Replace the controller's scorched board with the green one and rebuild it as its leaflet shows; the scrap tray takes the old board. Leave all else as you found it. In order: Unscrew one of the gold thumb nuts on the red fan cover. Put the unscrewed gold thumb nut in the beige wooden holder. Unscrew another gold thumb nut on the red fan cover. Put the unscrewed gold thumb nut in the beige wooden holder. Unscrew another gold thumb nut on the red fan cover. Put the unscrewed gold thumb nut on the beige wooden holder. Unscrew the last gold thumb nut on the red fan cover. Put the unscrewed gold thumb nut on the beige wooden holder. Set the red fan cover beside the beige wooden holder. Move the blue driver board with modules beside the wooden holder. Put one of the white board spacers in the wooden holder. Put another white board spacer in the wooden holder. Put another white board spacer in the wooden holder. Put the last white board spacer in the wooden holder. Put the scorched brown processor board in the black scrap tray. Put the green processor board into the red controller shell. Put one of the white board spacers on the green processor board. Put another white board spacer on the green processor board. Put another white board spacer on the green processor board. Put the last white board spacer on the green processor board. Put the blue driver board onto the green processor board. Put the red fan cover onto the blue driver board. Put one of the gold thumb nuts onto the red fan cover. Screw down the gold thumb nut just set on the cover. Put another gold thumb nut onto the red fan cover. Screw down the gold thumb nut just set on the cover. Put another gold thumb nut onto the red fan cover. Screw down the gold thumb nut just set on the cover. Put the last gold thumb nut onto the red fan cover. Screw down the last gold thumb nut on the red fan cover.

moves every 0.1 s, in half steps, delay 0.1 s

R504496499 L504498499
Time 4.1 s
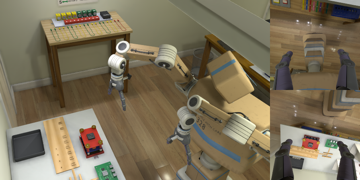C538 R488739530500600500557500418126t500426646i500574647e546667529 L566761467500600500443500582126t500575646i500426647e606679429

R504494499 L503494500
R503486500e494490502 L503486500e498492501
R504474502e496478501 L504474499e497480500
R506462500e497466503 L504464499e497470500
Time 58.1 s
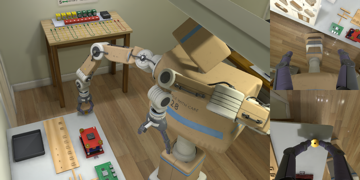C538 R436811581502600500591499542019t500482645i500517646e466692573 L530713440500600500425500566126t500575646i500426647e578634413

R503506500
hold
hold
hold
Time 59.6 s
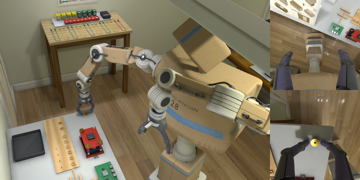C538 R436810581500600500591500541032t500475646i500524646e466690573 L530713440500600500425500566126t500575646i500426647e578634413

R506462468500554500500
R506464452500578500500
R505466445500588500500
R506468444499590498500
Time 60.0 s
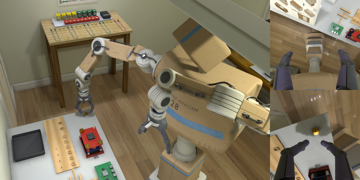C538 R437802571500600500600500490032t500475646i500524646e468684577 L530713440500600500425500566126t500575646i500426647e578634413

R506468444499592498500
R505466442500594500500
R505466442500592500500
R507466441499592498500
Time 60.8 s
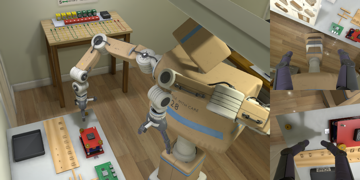C538 R438789546499600500508500400032t500475646i500524646e467682576 L530713440500600500425500566126t500575646i500426647e578634413

R505474442499592498500
R507482441500590500500
R507490438500592500500
R506498444500582500500e476508460
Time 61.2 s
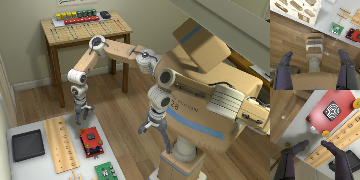C538 R439785533499600500442499418032t500475646i500524646e463684570 L530713440500600500425500566126t500575646i500426647e578634413

R504504454500568500500e481508463
R503512468500546500500
R505522488500520500500
R503524497
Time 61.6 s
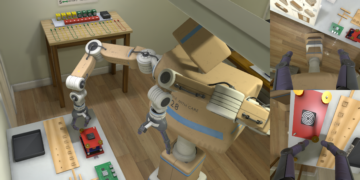C538 R439789526500600500418500443032t500475646i500524646e460686564 L530713440500600500425500566126t500575646i500426647e578634413

R504524502
R504518502
hold
hold
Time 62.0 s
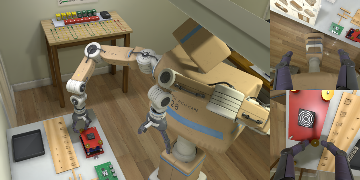C538 R439793526499600500418500443032t500475646i500524646e460688563 L530713440500600500425500566126t500575646i500426647e578634413

hold
Rt500504500i500495500
hold
Rt500504500
Rt500504500i500495500
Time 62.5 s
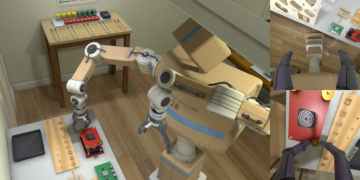C538 R439793526499600500418499443024t500479646i500520646e460688563 L530713440500600500425500566126t500575646i500426647e578634413

Rt500504500i500495500
Rt500499500i500499500
Rt500503499i500494498
Rt500508497i500488495
Rt500511496i500484493
hold
R504496499500476500500t500510496i500484494
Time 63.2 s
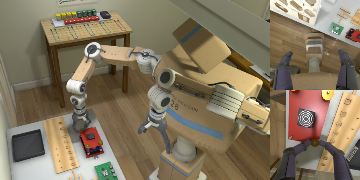C538 R439793526499600500418499443020t500481645i500518646e460688563 L530713440500600500425500566126t500575646i500426647e578634413

R504496499500432500500
R503496500500402500500t500510497
R503494500500392500500
R504494499500392500500
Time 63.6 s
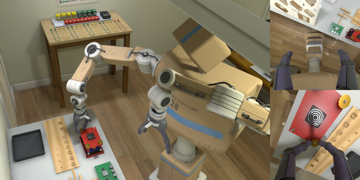C538 R439793526500600500459500409019t500482645i500517646e460688563 L530713440500600500425500566126t500575646i500426647e578634413

R504496499500394500500
R503496500500392500500
R503496500500392500500e495494491
R504496499500392500500
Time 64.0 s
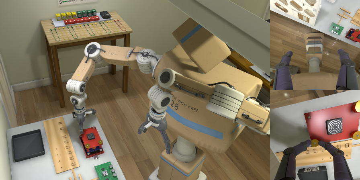C538 R439793526500600499538499408019t500481646i500517646e459687562 L530713440500600500425500566126t500575646i500426647e578634413

R504496499500392500500
R504496499500392500500
R504496499500390500500
R504496499500392500500
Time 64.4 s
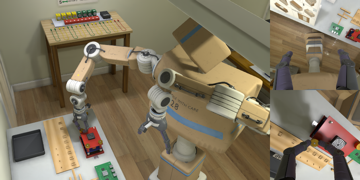C538 R439793526501600500594499465019t500481646i500517646e459686562 L530713440500600500425500566126t500575646i500426647e578634413

R504496499500392500500t500511496i500486495
R504496499500394500500e496494493
R504494499500390500500
R506494498500392500500
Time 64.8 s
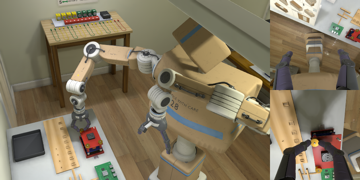C538 R439793526500600500590499544019t500481646i500517646e458685561 L530713440500600500425500566126t500575646i500426647e578634413

R506496498500390500500
R506496498499390498500
R506496500499390498500
R506496500500394500500e496492493
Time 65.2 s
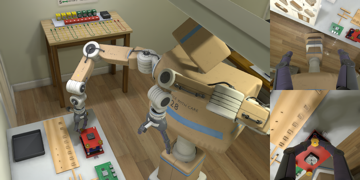C538 R439793526501600500529499596019t500482646i500517646e458685561 L530713440500600500425500566126t500575646i500426647e578634413

R506496500500390500500
R504496499500390500500
R506494500500392500500
R506496500500416500500
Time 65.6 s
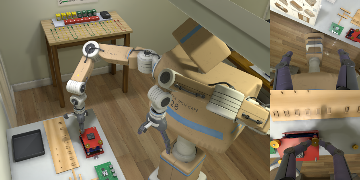C538 R439793526500600501450499586019t500482646i500518646e458684560 L530713440500600500425500566126t500575646i500426647e578634413

R506496500500458500500
hold
hold
R506496500500506500500t500507498i500488496
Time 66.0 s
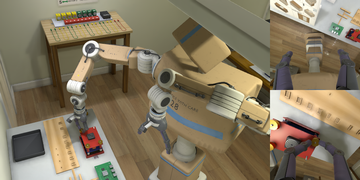C538 R439793526500600501427499568019t500483645i500518647e458684560 L530713440500600500425500566126t500575646i500426647e578634413

R506496500500516500500t500502499i500496499
R506496500500550500500t500499500i500501500
R506496500500586500500t500497500i500503500
R504496502500600500500t500495500i500503500
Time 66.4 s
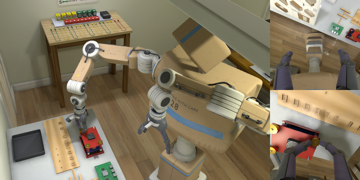C538 R439793526500600501447499585022t500482646i500521647e458684560 L530713440500600500425500566126t500575646i500426647e578634413

R503496500500602500500
R503498500500602500500e498500494
R503498500500602500500
R503496500500602500500t500499500
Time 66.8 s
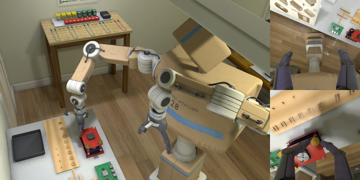C538 R439793526501600500513499599029t500477646i500523647e458685560 L530713440500600500425500566126t500575646i500426647e578634413

R503496503501602502500
R503496500501602502500
R503496500500602500500
R503496500500604500500
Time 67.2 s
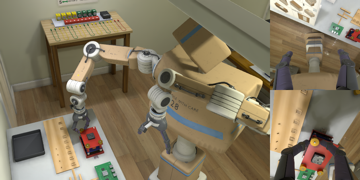C538 R439793526500600500584499554030t500476646i500523647e459686561 L530713440500600500425500566126t500575646i500426647e578634413

R503496500500604500500
R503496500500602500500
R504496502500602500500
R504498502500602500500e499496498
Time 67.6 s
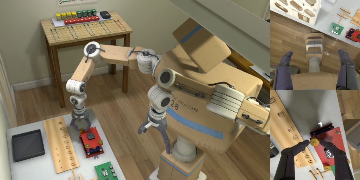C538 R439793526501600500598499478030t500476646i500523647e459687562 L530713440500600500425500566126t500575646i500426647e578634413

R503496500500602500500
R503496497500602500500
R503496500500604500500
R503496500500604500500
